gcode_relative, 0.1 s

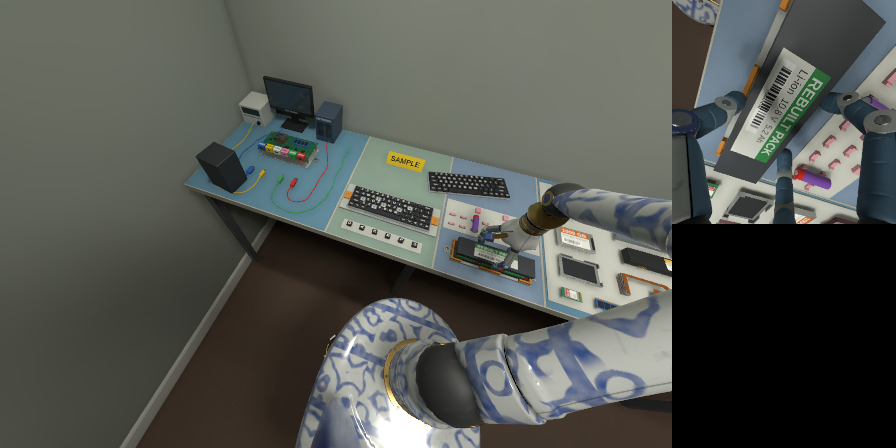R 461 -160 44, 1 0 -100, 100 -1 1, 78, tips 0 -48 147, 40 24 147, -39 24 147. Camera 4 176 691, 49 19 -85, 36 -93 0

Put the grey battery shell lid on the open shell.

G91 G1 X0.0 Y-0.1 Z-2.4 A0.0 B0.0 C0.0 S74.7
